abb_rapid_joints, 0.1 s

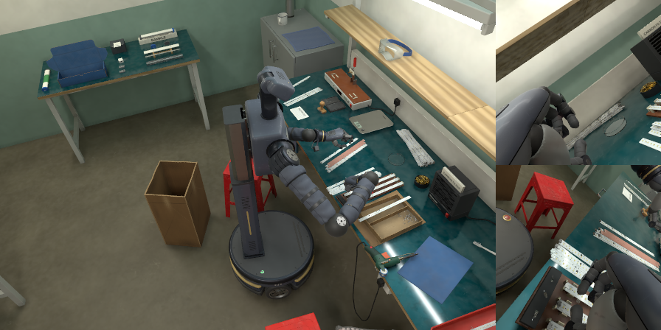R joints 46 53 -62 108 96 -71 -63, 404 -160 808, 0 -1 -100, -28 96 -1, 7, tips 17 30 106, 18 59 106, 6 43 74, -10 41 65, -21 39 59. L joints -4 28 -36 134 -35 -50 51, 470 102 892, 70 -11 -71, -70 12 -70, 8, tips 17 -31 107, 18 -63 108, 7 -44 74, -10 -40 66, -21 -39 59. Torso joints 655. Base. Camera -104 -1379 2293, 1 72 -70, 99 -11 -10
T_ROB_R: MoveAbsJ [46.2,52.9,-61.8,108.4,95.9,-70.8,-62.9], vmax, fine, tool0;
T_ROB_R: g_MoveTo 6.6;
T_ROB_R: Set_thumb [17.1,29.8,105.5];
T_ROB_R: Set_index [18.4,59.4,106.2];
T_ROB_R: Set_middle [6.1,43.3,73.7];
T_ROB_R: Set_ring [-10.0,40.5,65.5];
T_ROB_R: Set_little [-21.2,38.9,59.4];
T_ROB_L: MoveAbsJ [-3.9,27.9,-36.2,134.3,-35.2,-49.6,50.9], vmax, fine, tool0;
T_ROB_L: g_MoveTo 7.6;
T_ROB_L: Set_thumb [17.0,-30.5,106.9];
T_ROB_L: Set_index [17.8,-62.6,107.6];
T_ROB_L: Set_middle [6.6,-43.7,74.1];
T_ROB_L: Set_ring [-10.2,-40.2,65.9];
T_ROB_L: Set_little [-21.3,-39.3,59.3];
Set_torso [654.8];
Set_base [0.0,0.0,0.0];

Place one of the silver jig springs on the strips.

T_ROB_R: g_MoveTo 1.6;
T_ROB_R: Set_thumb [17.6,35.9,103.7];
T_ROB_R: Set_index [18.8,54.6,104.6];
T_ROB_R: Set_middle [6.1,43.9,72.8];
T_ROB_R: Set_ring [-10.0,40.0,64.7];
T_ROB_R: Set_little [-21.0,38.9,59.3];
T_ROB_L: g_MoveTo 7.8;
T_ROB_L: Set_thumb [17.0,-29.8,106.8];
T_ROB_L: Set_index [17.7,-62.1,107.5];
T_ROB_L: Set_middle [6.5,-43.8,74.3];
T_ROB_L: Set_ring [-10.3,-40.5,65.3];
T_ROB_L: Set_little [-21.7,-39.2,59.3];
